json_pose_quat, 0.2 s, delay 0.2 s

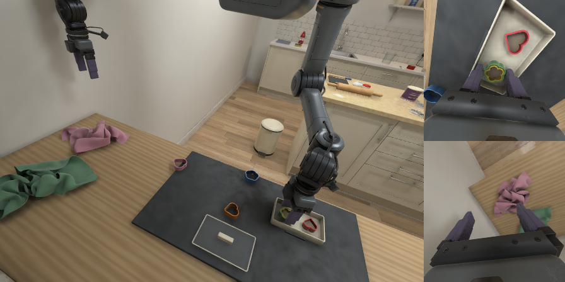R 464 -455 262, 0 0 -100, 0 100 0, 94. L 283 422 39, 0 0 -100, 82 57 0, 51. Base. Camera 760 420 570, -65 -47 -60, -65 75 12
{"right": {"position": [0.464, -0.455, 0.262], "rotation": [0.000, 0.000, -1.000, 0.000], "gripper": 0.094}, "left": {"position": [0.283, 0.422, 0.039], "rotation": [0.001, -0.463, -0.886, 0.002], "gripper": 0.051}, "base": [0.000, 0.000, 0.000]}

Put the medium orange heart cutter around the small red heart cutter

{"right": {"position": [0.465, -0.455, 0.262]}, "left": {"position": [0.297, 0.405, 0.079], "rotation": [0.000, -0.364, -0.931, 0.001], "gripper": 0.064}}
